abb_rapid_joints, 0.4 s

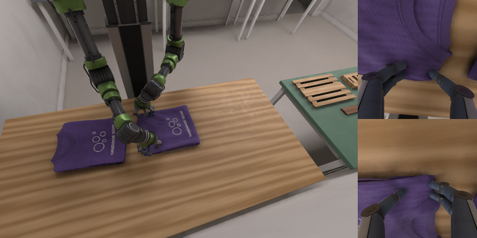R joints -13 17 77 40 -83 103, 556 -34 823, 0 1 -100, -1 -100 -1, 47, tips 0 -32 145, 12 32 146, -12 32 146. L joints -34 -11 109 33 -76 123, 336 -22 824, -1 2 -100, 0 -100 -2, 47, tips 0 33 145, 12 -31 146, -12 -31 146. Torso joints 670. Base. Camera 899 -45 1663, -49 22 -84, 29 95 8
T_ROB_R: MoveAbsJ [-13.4,16.7,76.8,39.6,-83.5,103.0], vmax, fine, tool0;
T_ROB_R: g_MoveTo 47.2;
T_ROB_R: Set_thumb [0.0,-32.3,145.3];
T_ROB_R: Set_index [11.5,31.9,146.4];
T_ROB_R: Set_middle [-11.5,32.1,146.4];
T_ROB_L: MoveAbsJ [-34.4,-10.8,109.1,32.6,-76.5,122.8], vmax, fine, tool0;
T_ROB_L: g_MoveTo 47.2;
T_ROB_L: Set_thumb [0.0,33.2,145.4];
T_ROB_L: Set_index [11.5,-31.1,146.2];
T_ROB_L: Set_middle [-11.5,-31.2,146.3];
Set_torso [669.6];
Set_base [0.0,0.0,0.0];

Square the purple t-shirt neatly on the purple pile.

T_ROB_R: MoveAbsJ [-13.4,16.7,76.2,39.6,-83.2,102.7], vmax, fine, tool0;
T_ROB_R: g_MoveTo 38.6;
T_ROB_R: Set_thumb [0.0,-28.8,145.2];
T_ROB_R: Set_index [11.5,27.5,146.4];
T_ROB_R: Set_middle [-11.5,27.7,146.4];
T_ROB_L: MoveAbsJ [-34.3,-10.8,108.7,32.7,-76.3,122.5], vmax, fine, tool0;
T_ROB_L: g_MoveTo 37.6;
T_ROB_L: Set_thumb [0.0,28.8,145.4];
T_ROB_L: Set_index [11.5,-26.1,146.5];
T_ROB_L: Set_middle [-11.5,-26.3,146.6];
Set_base [0.0,0.1,0.0];
